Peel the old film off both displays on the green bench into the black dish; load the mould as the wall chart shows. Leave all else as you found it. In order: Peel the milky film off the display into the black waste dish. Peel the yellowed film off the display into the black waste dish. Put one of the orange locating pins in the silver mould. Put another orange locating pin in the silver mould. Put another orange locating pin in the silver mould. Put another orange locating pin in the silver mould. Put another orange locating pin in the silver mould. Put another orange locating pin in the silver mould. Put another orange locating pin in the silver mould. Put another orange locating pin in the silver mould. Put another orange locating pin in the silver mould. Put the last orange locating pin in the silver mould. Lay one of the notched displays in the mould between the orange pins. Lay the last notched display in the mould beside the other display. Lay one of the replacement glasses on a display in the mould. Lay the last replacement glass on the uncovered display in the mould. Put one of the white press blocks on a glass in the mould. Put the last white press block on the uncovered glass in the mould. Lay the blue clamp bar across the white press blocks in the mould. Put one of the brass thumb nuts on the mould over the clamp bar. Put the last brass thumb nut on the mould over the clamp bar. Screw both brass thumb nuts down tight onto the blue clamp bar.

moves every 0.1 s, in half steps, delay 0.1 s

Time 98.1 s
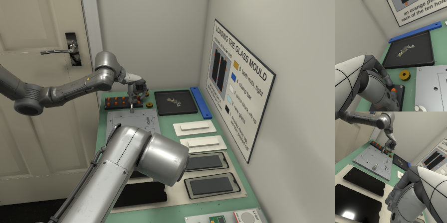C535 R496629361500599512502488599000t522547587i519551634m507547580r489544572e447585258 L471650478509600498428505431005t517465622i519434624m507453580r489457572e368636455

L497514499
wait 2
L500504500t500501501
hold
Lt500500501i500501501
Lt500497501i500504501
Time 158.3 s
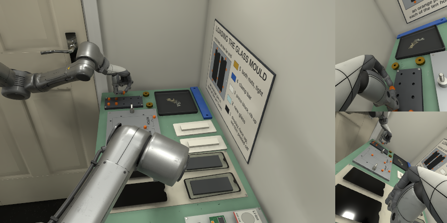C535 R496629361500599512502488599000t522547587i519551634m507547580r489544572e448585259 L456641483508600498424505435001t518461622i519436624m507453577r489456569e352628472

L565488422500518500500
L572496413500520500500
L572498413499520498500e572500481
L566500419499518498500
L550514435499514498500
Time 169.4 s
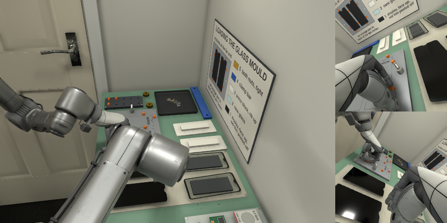C535 R496629361500599512502488599000t522547587i519551634m507547580r489544572e448585259 L462651411508600496413505452002t517463622i519435624m507453577r489456569e368642440

hold
Lm500500501r500500501
Lt500501500
L498498501
L498488501
L498474501m500500501r500500501
L497452506500496500500
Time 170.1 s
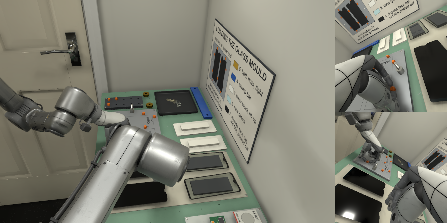C535 R496629361500599512502488599000t522547587i519551634m507547580r489544572e448585259 L462650411508600496413505452005t517465622i519434624m507453578r489456570e369642440

L493432520500492500500m500500501e537488504
L488438547500490500500m500500501r500500501
L481466581500490500500
L473488604500490500500
L471498612500490500500e453490558
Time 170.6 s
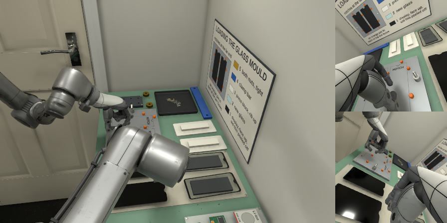C535 R496629361500599513502487599000t522547587i519551634m507547580r489544572e448585259 L460638423508600497416505445005t517465622i519434624m507453580r489456571e369640446

L473500611501490502500e453486558
L475498610503490501500e453484554
L474498609502490499500e452484549
L472498610500490500500e451484547
L472498610500490500500e454482544
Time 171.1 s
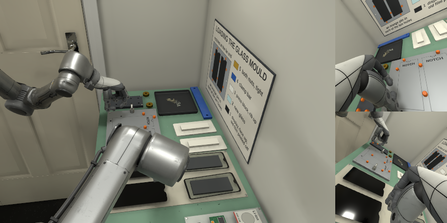C535 R496629361500599512502488599000t522547587i519551634m507547580r489544572e447585259 L453638453508600497421505438005t517465622i519434624m507453580r489456571e356636460

L472498610502490499500e457480542
L474502606502490499500e459480536
L476506600502490499500
L481522578502492499500
L489548544
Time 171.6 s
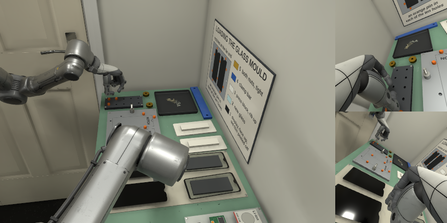C535 R496629361500599512502488599000t522547587i519551634m507547580r489544572e448585259 L447639481508600498427505432005t517465622i519434624m507453580r489456571e345631469

L495556515
L497544499
L498530497
L498522497
L499514498
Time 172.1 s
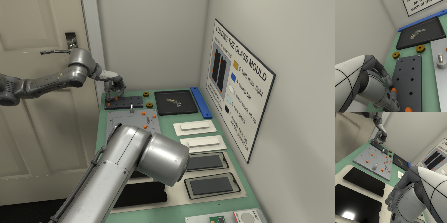C535 R496629361500599512502488599000t522547587i519551634m507547580r489544572e448585259 L446651484508600498428505431005t517465622i519434624m507453580r489456571e340633465

hold
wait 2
Lt500499500i500501500
Lt500496500i500505500
hold
Li500499500
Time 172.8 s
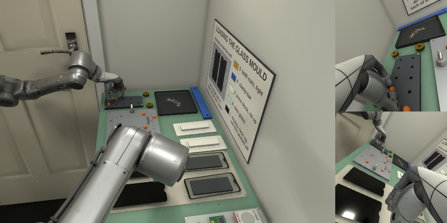C535 R496629361500599512502488599000t522547587i519551634m507547580r489544572e448585259 L446652485509600499428505431002t517463622i519436624m507453580r489456571e340634465

Lt499500500i500501500
Lt500498499i501504498m500500498r500500498
Lm500500496r500500497
Lr500500497
Lt500498500i500502500m500500497r500500497
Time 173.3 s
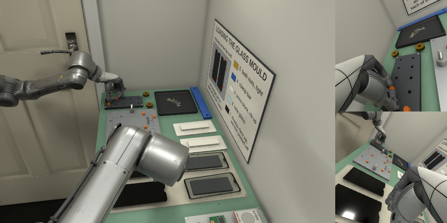C535 R496629361500599512502488599000t522547587i519551634m507547580r489544572e448585259 L446652485509600499428505431000t518462621i519437622m507453577r489456569e340634465

Lt500498500m500500497r500500497
hold
Lm500499497r500499497
L498498497t500499500i500501500m500499499r500499498
L498494497r500499500
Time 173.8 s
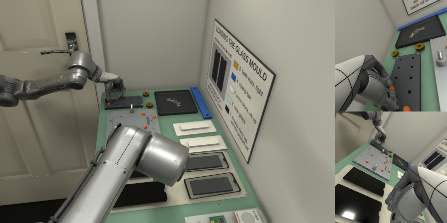C535 R496629361500599512502488599000t522547587i519551634m507547580r489544572e448585259 L446652485509600498428505431000t518462621i519437623m507453572r489455564e340634465

L499490498t500500501m500500502r500500502
L499488498i500501500
Lt500499500m500500502r500501502
L497494499m500500502
Lr500501502
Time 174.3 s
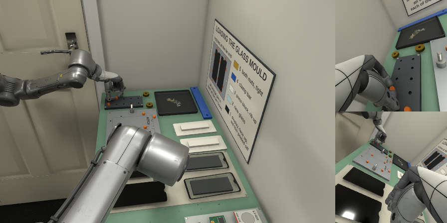C535 R496629361500599512502488599000t522547587i519551634m507547580r489544572e448585259 L446650484508600498428505431001t518462622i519437624m507453574r489456566e341633466

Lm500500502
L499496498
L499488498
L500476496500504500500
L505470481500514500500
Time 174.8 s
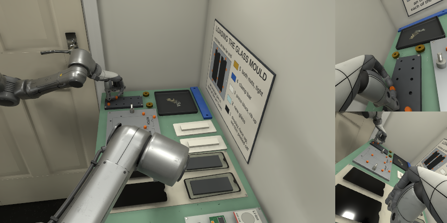C535 R496629361500599512502488599000t522547587i519551634m507547580r489544572e448585259 L446649484509600498427505431001t518462622i519437624m507453577r489456568e341633467

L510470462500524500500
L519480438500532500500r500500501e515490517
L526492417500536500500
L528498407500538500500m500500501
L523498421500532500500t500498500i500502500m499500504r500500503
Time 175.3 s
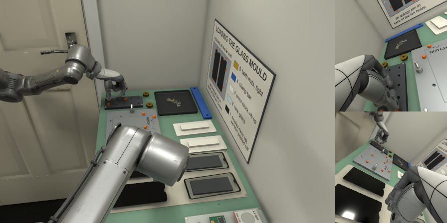C535 R496629361500599512502488599000t522547587i519551634m507547580r489544572e448585259 L451644470508600497413505452000t518461622i519437623m507453577r489456569e345631469

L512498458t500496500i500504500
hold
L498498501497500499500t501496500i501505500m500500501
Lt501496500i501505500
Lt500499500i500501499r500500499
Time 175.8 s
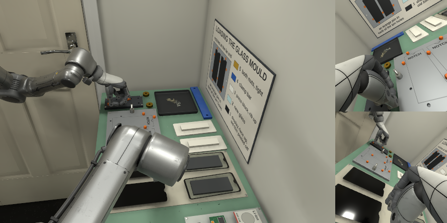C535 R496629361500599512502488599000t522547587i519551634m507547580r489544572e448585259 L453644462507600496408505461000t518457622i520442624m507453580r489456572e347631469

Lt500499500i500501499m500500499
L498496501499496498500t500501500i500499500
L498496504498492497500t499505500i499495500
L494494510496484493500t499509500i499491500m500500501
L493490516494474490500t499509500i499491500m500500501r500500501
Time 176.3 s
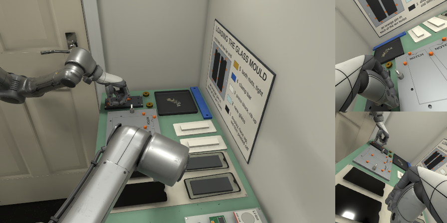C535 R496629361500599512502488599000t522547587i519551634m507547580r489544572e448585259 L453643464510599494411506456000t518461622i519437624m507453580r489457571e346632467

L492490518493468488500i499495500
L492492518495466487500
L495494519495466487500
L497494518492466486500
L499496517492468486500
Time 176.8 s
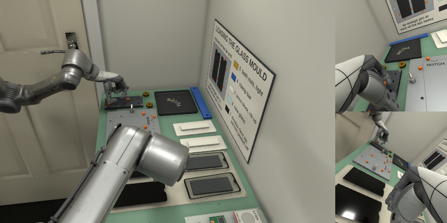C535 R496629361500599512502488599000t522547587i519551634m507547580r489544572e448585259 L453642469524597492429512430007t517467622i518432624m507453580r489457572e345638457

L499498517493468488500
L501500518495466487500
L501502518495466487500
L504504514492466486500e516516460
L504506514492466486500
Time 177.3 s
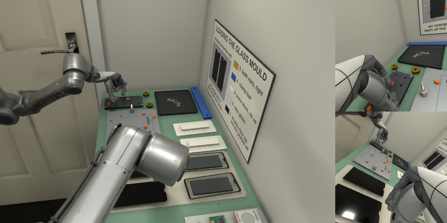C535 R496629361500599512502488599000t522547587i519551634m507547580r489544572e448585259 L453642473536593494452513413007t517467622i518432624m507453580r489457572e346642448

L506508515493466488500
L506510515493466488500
L508510514495466487500
L508510514495466487500e521504473
L508510514492466486500e518500494
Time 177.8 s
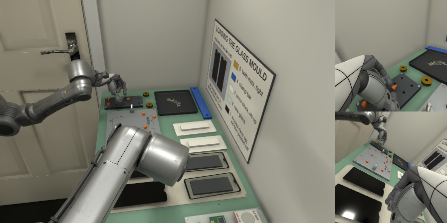C535 R496629361500599512502488599000t522547587i519551634m507547580r489544572e448585259 L457645478549587501486510402007t517467622i518432624m507453580r489457572e352646436

L506512515492466486500e516498504
L507512517493466488500e518496508
L508508514493468488500e522498498
L506506510494474490500e522498494
L504504507496482493500e514498501
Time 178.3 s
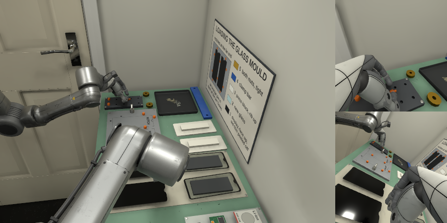C535 R496629361500599512502488599000t522547587i519551634m507547580r489544572e448585259 L459647482557582511515502401007t517467622i518432624m507453580r489457572e357645436

L502502503e509498507
hold
L497498499500498500500
hold
hold
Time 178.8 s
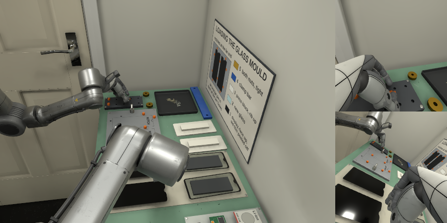C535 R496629361500599512502488599000t522547587i519551634m507547580r489544572e448585259 L460648483557581513520501402007t517467622i518432624m507453580r489457572e358645436

L500502500
L498508501
L498510501
L497512499501502497500
L497512499
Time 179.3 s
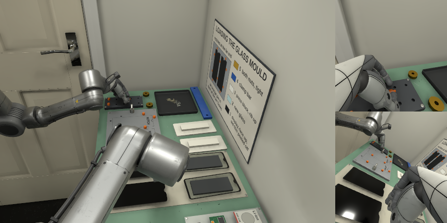C535 R496629361500599512502488599000t522547587i519551634m507547580r489544572e448585259 L460650483558581512519501402007t517467622i518432624m507453580r489457572e356646436

L497510499
hold
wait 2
Lt500497500i500503500
Lt501496500i501505500
hold
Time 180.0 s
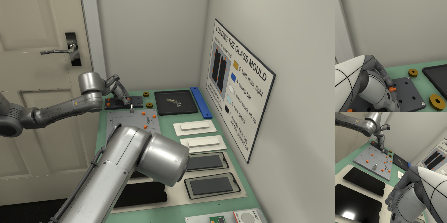C535 R496629361500599512502488599000t522547587i519551634m507547580r489544572e448585259 L460651483558581512519501402004t517464622i519435624m507453580r489457572e356646435

Lt501496500i501505500
Lt500496500i500505500
Lt500501500i500501499
Lt500500499i500501499m500500498r500500498
hold
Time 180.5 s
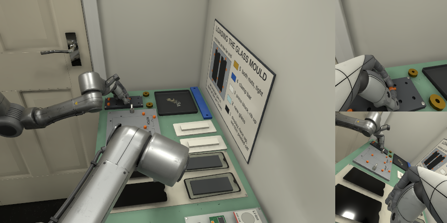C535 R496629361500599512502488599000t522547587i519551634m507547580r489544572e448585259 L460651483558581512519501402001t518463622i519438624m507453580r489456571e356646435

Lt500498500m500500497r500500498
Lr500500498
hold
Li500502499
hold
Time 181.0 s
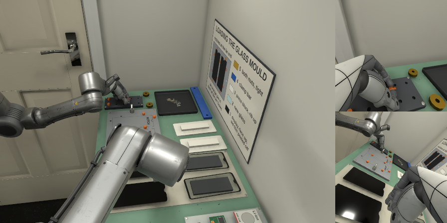C535 R496629361500599512502488599000t522547587i519551634m507547580r489544572e448585259 L460651483558581512519501402001t518462622i519438624m507453577r489456568e356646435

L498498501501500502500
L500492500502502503500
L500488500505508509500
L499484498511514514500
L498484497515520521500
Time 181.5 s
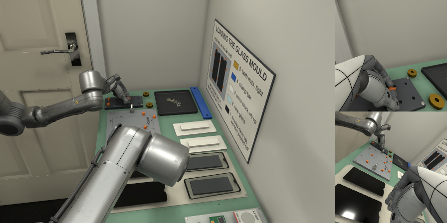C535 R496629361500599512502488599000t522547587i519551634m507547580r489544572e448585259 L460650483553584513513507401001t518462622i519438624m507453577r489456568e356645438

L497488490517522525500e504488537
L498492480517522525500e503490533
L496494470517520525500e503492521
L493494457517520525500e505494513
L494496447514522524500
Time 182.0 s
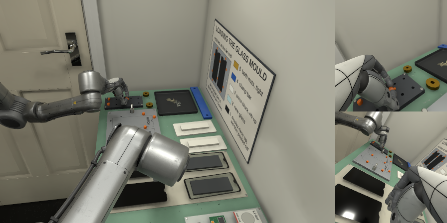C535 R496629361500599512502488599000t522547587i519551634m507547580r489544572e448585259 L458648477536591518491523403001t518462622i519438624m507453577r489456568e356643445

L494496443514522524500
L493496441517522525500
L493498441517522525500
L493500441515522526500e516496504
L495498445514522524500
